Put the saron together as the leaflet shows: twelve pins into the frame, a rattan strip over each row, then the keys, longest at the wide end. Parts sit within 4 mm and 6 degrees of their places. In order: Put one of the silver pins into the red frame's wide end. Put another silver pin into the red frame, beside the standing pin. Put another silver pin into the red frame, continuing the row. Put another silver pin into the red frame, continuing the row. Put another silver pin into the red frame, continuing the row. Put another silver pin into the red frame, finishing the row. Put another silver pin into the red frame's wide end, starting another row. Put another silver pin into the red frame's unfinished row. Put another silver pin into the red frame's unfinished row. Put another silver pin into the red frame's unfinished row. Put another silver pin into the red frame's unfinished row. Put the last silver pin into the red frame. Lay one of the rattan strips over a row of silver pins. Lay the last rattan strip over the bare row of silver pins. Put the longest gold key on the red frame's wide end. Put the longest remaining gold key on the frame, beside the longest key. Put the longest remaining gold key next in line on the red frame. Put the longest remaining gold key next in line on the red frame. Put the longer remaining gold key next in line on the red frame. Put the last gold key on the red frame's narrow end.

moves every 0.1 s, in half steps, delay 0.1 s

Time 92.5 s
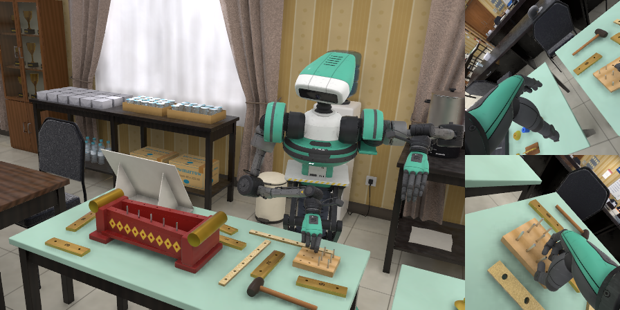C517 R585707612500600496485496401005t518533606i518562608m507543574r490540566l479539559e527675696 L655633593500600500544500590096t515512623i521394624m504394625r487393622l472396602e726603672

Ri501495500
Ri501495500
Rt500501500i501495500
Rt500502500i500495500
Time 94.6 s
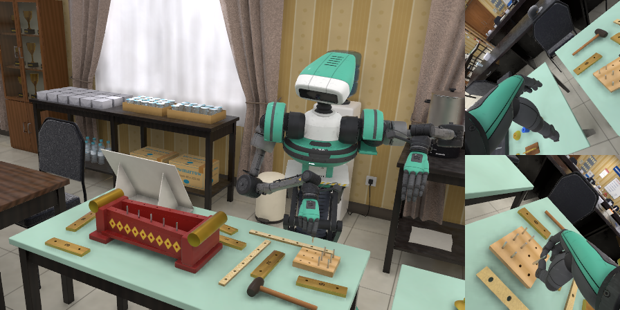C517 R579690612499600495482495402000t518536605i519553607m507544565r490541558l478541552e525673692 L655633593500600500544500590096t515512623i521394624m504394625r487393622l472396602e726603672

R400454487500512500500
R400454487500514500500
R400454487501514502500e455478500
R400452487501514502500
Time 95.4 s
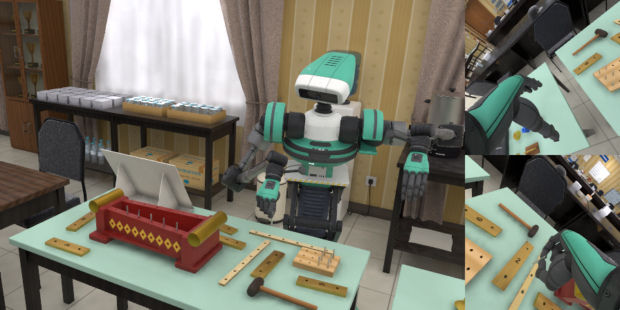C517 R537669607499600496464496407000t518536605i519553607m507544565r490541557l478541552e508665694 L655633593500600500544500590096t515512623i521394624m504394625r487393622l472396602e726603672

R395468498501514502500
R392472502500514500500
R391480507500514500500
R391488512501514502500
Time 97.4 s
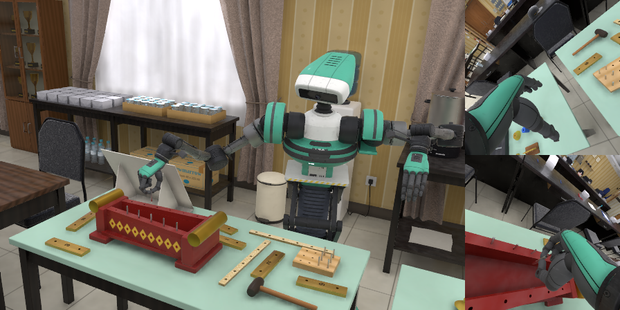C517 R424660631497600497424495435000t518536605i519553607m507544565r490541557l478541552e486648713 L655633593500600500544500590096t515512623i521394624m504394625r487393622l472396602e726603672

R401498548501514502500
R405500548501514502500
R421508540499512503500
R439516531499508503500
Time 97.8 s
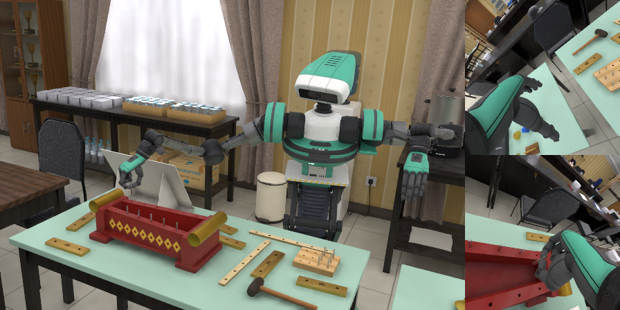C517 R403660642497600497418496443000t518536605i519553607m507544565r490541557l478541552e482641712 L655633593500600500544500590096t515512623i521394624m504394625r487393622l472396602e726603672

R466526517
R485530507501502502500
R497522499
R499508498
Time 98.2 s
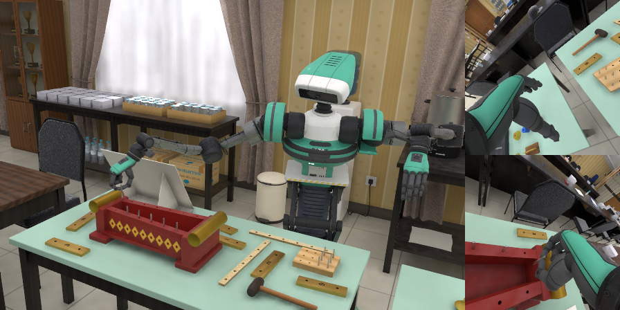C517 R394665647496600497416495446000t518536605i519553607m507544565r490541557l478541552e481639711 L655633593500600500544500590096t515512623i521394624m504394625r487393622l472396602e726603672

hold
hold
hold
R500502496
R497504492
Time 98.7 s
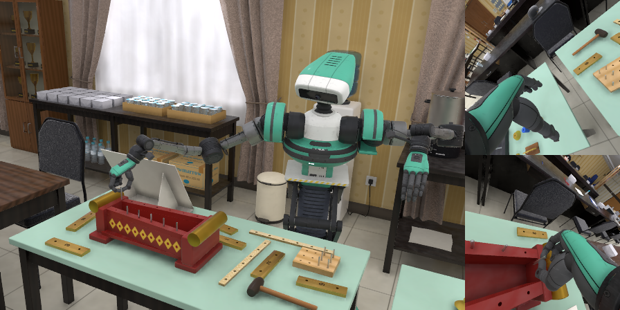C517 R394666647496600498416495447000t518536605i519553607m507544565r490541557l478541552e481639711 L655633593500600500544500590096t515512623i521394624m504394625r487393622l472396602e726603672

R496504490
R497504492
R498504489498500501500
R498504489
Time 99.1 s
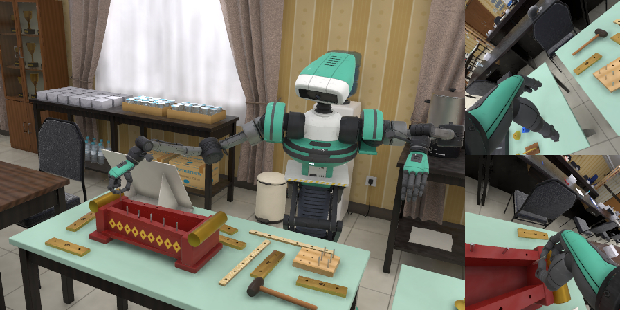C517 R393667645496600498416495447000t518536605i519553607m507544565r490541557l478541552e481639709 L655633593500600500544500590096t515512623i521394624m504394625r487393622l472396602e726603672

R496504490
R496504490
R497506492501500502500
R499506491
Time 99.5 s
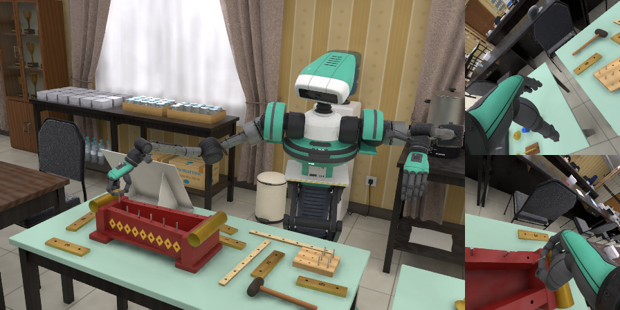C517 R392668643495600497416494447000t518536605i519553607m507544565r490541557l478541552e481638707 L655633593500600500544500590096t515512623i521394624m504394625r487393622l472396602e726603672

R498506489
R496506490498500501500
R497506492
R498506494
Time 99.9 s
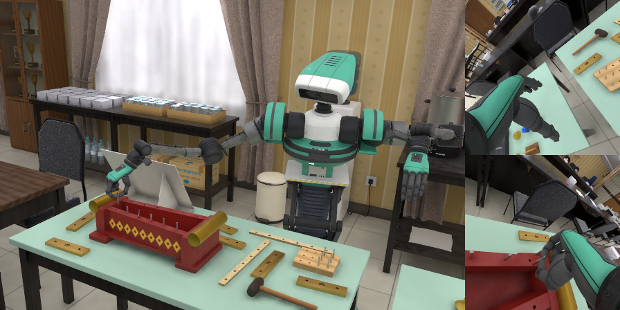C517 R392670641494600497416494447000t518536605i519553607m507544565r490541557l478541552e481638705 L655633593500600500544500590096t515512623i521394624m504394625r487393622l472396602e726603672

R498504494501500502500
R497504495
R497504495
R498506494498500501500
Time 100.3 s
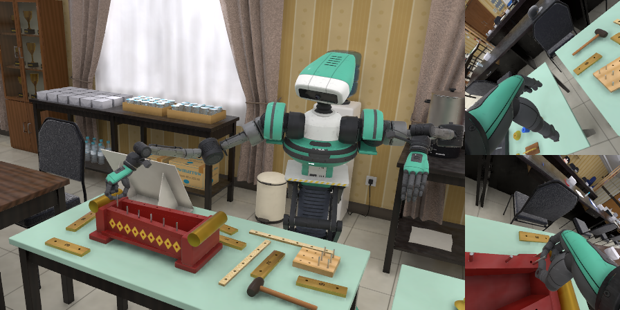C517 R391671640494600497416493447000t518536605i519553607m507544565r490541557l478541552e481638704 L655633593500600500544500590096t515512623i521394624m504394625r487393622l472396602e726603672

R498506494
R498506497
R499504498
R499506498
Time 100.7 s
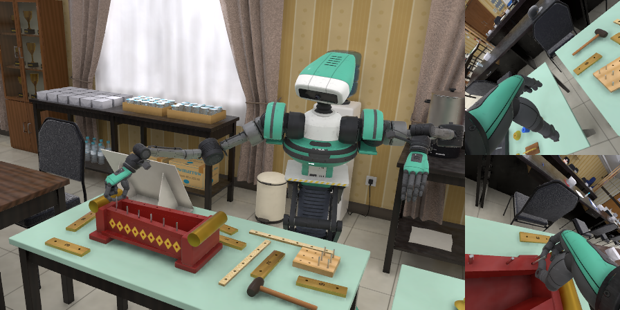C517 R391673638493600497416493447000t518536605i519553607m507544565r490541557l478541552e482638703 L655633593500600500544500590096t515512623i521394624m504394625r487393622l472396602e726603672

R497506499
R496504500
R497504502
R498504501
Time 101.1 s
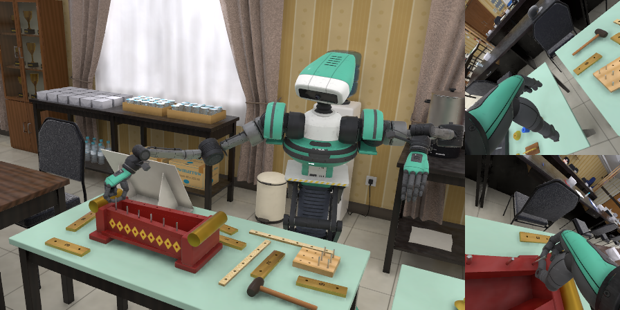C517 R390674638493600497416493447000t518536605i519553607m507544565r490541557l478541552e482638702 L655633593500600500544500590096t515512623i521394624m504394625r487393622l472396602e726603672

R498504501
R500506500
R500506500
R502508499
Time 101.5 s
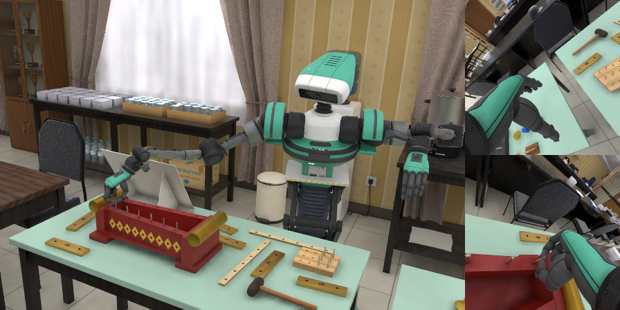C517 R390675638493600497416493447000t518536605i519553607m507544565r490541557l478541552e482638702 L655633593500600500544500590096t515512623i521394624m504394625r487393622l472396602e726603672

R502510499
R500510500
R500510500
R500508500
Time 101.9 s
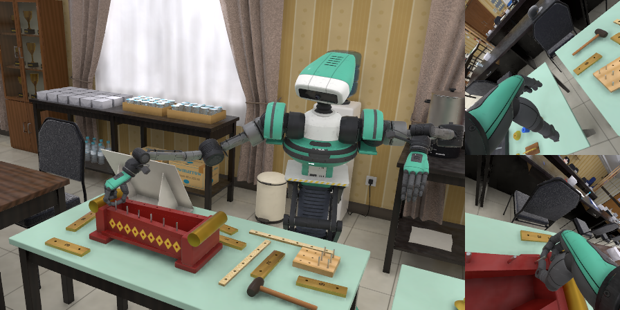C517 R390677638493600497416493447000t518536605i519553607m507544565r490541557l478541552e482639702 L655633593500600500544500590096t515512623i521394624m504394625r487393622l472396602e726603672

R501508502
hold
R500504500
hold
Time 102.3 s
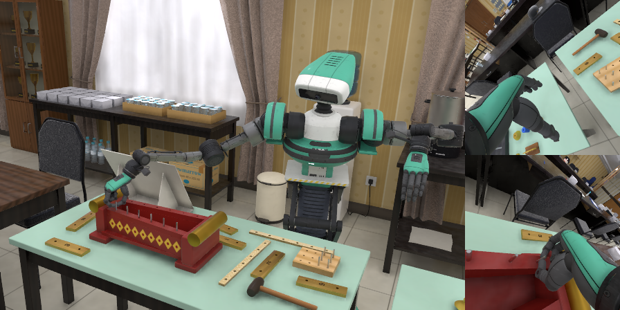C517 R390679638493600497416493447000t518536605i519553607m507544565r490541557l478541552e482639702 L655633593500600500544500590096t515512623i521394624m504394625r487393622l472396602e726603672

hold
Rt501503500r499501500
hold
Rt501502500r500501500
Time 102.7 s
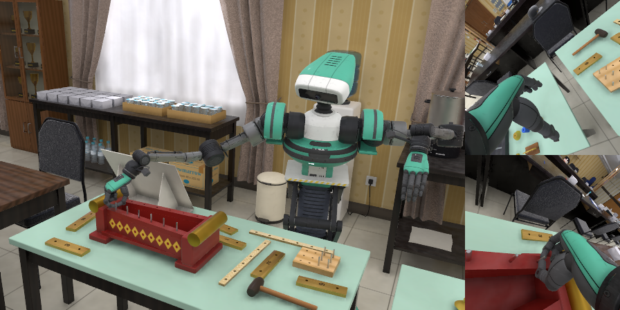C517 R390679638493600497416493447000t518536606i519553607m507544565r490542557l478541552e482639702 L655633593500600500544500590096t515512623i521394624m504394625r487393622l472396602e726603672

Rt500501499i500499499r501500500
Rt500500499i500501500r501499500
Rt500499499r500499500
R500496500t500498500i500502500
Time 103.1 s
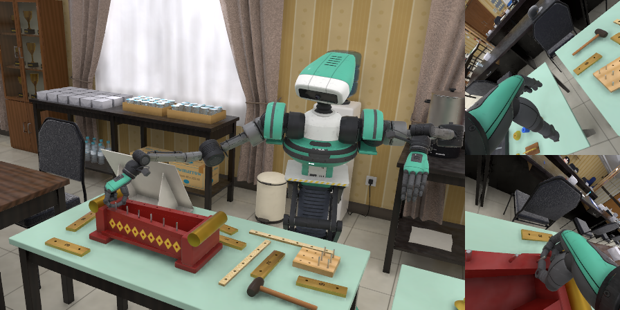C517 R390679638493600497416493447000t518536606i519554608m507544565r491542557l478541552e482639702 L655633593500600500544500590096t515512623i521394624m504394625r487393622l472396602e726603672

R500482500t500497500i500503500
R504464500t500494501i499507500m500500501r500500501l500499501
R522458498500494500500t500496500i499507500m500499505r500500502l501498503
R546462490502488499500t500499500m500500506r500499506l501498503
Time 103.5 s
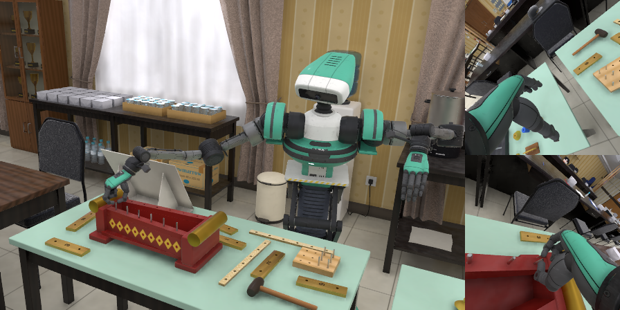C517 R391674638493600497416492446006t518531606i519559608m507544565r490541558l478541552e482638702 L655633593500600500544500590096t515512623i521394624m504394625r487393622l472396602e726603672

R573478485502480499500t500501500m500500506l501499505
R593492479499474498500m499500505r500500504
R604502477499474498500r500500502l500500503
R605500476501474497500r500500502l500500502
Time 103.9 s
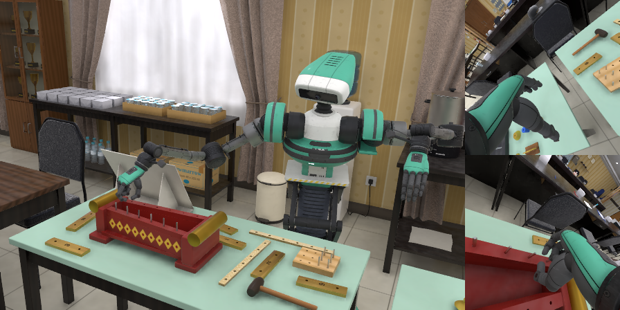C517 R407670634493600496425492434007t518531606i518563608m506544573r490541564l479539558e484644710 L655633593500600500544500590096t515512623i521394624m504394625r487393622l472396602e726603672

R606500473501476497500m500500501
R606500473501478497500l500500501
R607502475501480497500r500500501
R605500476501480497500e516518518
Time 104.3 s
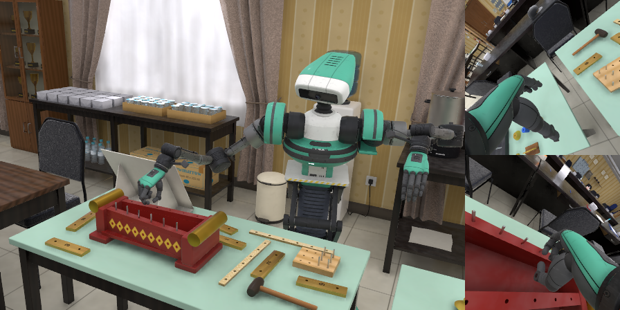C517 R429670629494600495437493423007t518531606i518563608m506544574r490540565l479539559e489652716 L655633593500600500544500590096t515512623i521394624m504394625r487393622l472396602e726603672

R604500474501482497500
R606500473501482497500
R606502473501482497500
R604500474501482497500
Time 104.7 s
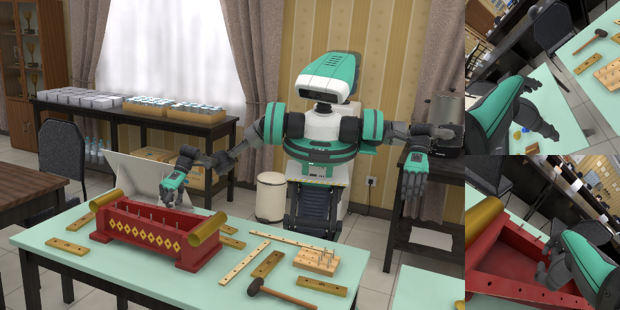C517 R452670623495600495448493415007t518531606i518563608m506544574r490540566l479539559e493656719 L655633593500600500544500590096t515512623i521394624m504394625r487393622l472396602e726603672

R606500473501482497500
R604500474501482497500
R604502474499482498500
R604506474499482498500
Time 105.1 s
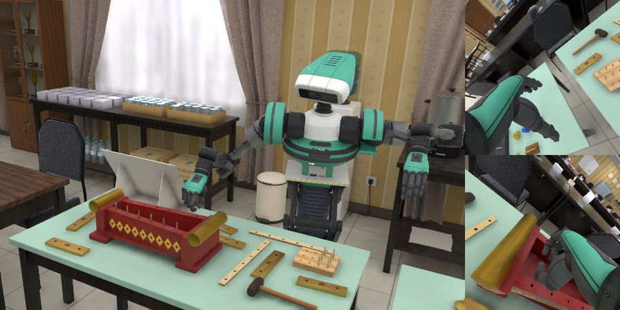C517 R474670617497600495459494409007t518531606i518563608m506544574r490540566l479539559e496659718 L655633593500600500544500590096t515512623i521394624m504394625r487393622l472396602e726603672

R603510475499484498500
R603512475501484497500
R602516474502484499500
R602518474500484500500
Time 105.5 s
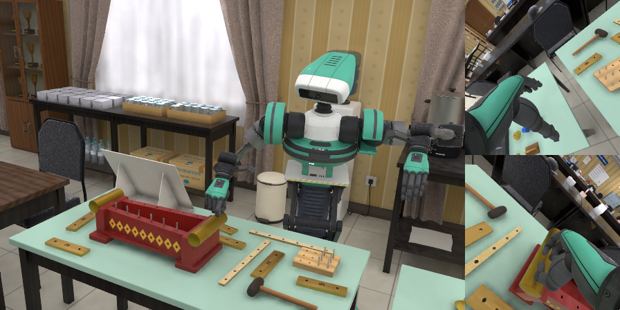C517 R496673612498600495470495405007t518531606i518563608m506544574r490540566l479539559e498662715 L655633593500600500544500590096t515512623i521394624m504394625r487393622l472396602e726603672

R603520475499486498500
R601520477499486498500
R600522475499486498500
R600522475499486498500
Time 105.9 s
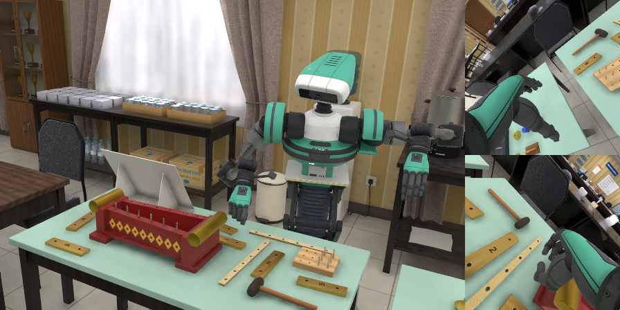C517 R518678607498600495481495402007t518531606i518563608m506544574r490540566l479539559e503665709 L655633593500600500544500590096t515512623i521394624m504394625r487393622l472396602e726603672

R600522475500484500500
R601522477500484500500
R603522475499486498500
R603520475499486498500
